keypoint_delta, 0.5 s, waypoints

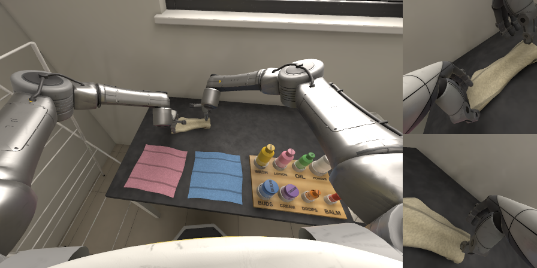R 28 624 625, 0 100 0, 3 0 100, 47, tips 13 19 134, 25 82 136, 6 83 135, -12 84 131. L -150 641 552, 0 100 7, 4 7 -100, 56, tips 13 -15 134, 25 -87 136, 6 -87 135, -11 -88 131. Base. Head -4 52. Camera 693, 0 79 61, 100 0 0

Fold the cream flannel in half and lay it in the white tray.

R499502501501501495500501504t500500500i500500500m500500500r500499500 L500499500501501497499500506t500500500i500500500m500500500 B500500500
